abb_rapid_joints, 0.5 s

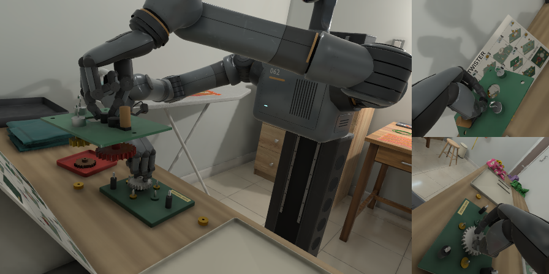R joints 42 49 -37 99 94 -78 -51, 550 -123 56, 0 0 -100, -8 100 0, 4, tips 17 31 124, 25 59 125, 6 45 67, -13 41 60. L joints 90 42 -67 80 66 -73 43, 720 42 288, 4 9 -100, -97 26 -2, 0, tips 16 -36 123, 24 -58 124, 6 -45 64, -14 -43 57. Torso joints 598. Camera 917 500 426, -65 -69 -32, -75 65 13
T_ROB_R: MoveAbsJ [42.0,49.4,-37.0,99.2,93.7,-77.7,-50.9], vmax, fine, tool0;
T_ROB_R: g_MoveTo 4.1;
T_ROB_R: Set_thumb [17.1,31.1,123.7];
T_ROB_R: Set_index [24.6,58.9,125.1];
T_ROB_R: Set_middle [5.6,44.5,67.0];
T_ROB_R: Set_ring [-13.4,41.5,59.6];
T_ROB_L: MoveAbsJ [90.0,41.7,-67.3,80.2,66.1,-73.4,43.1], vmax, fine, tool0;
T_ROB_L: g_MoveTo 0.0;
T_ROB_L: Set_thumb [16.1,-35.5,122.8];
T_ROB_L: Set_index [24.5,-57.8,124.2];
T_ROB_L: Set_middle [5.6,-45.3,63.6];
T_ROB_L: Set_ring [-13.6,-43.2,56.6];
Set_torso [598.4];

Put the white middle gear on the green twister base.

T_ROB_R: MoveAbsJ [41.3,48.9,-37.6,98.6,92.9,-76.9,-51.8], vmax, fine, tool0;
T_ROB_R: g_MoveTo 0.0;
T_ROB_R: Set_thumb [18.6,36.8,122.3];
T_ROB_R: Set_index [23.5,52.4,123.0];
T_ROB_R: Set_middle [5.6,44.5,67.1];
T_ROB_R: Set_ring [-13.5,41.4,59.7];
T_ROB_L: MoveAbsJ [90.1,41.7,-67.2,80.3,66.1,-73.5,43.2], vmax, fine, tool0;
T_ROB_L: Set_thumb [20.2,-51.4,116.9];
T_ROB_L: Set_index [22.5,-40.0,116.3];
T_ROB_L: Set_middle [5.6,-44.9,63.6];
T_ROB_L: Set_ring [-13.5,-42.8,56.6];
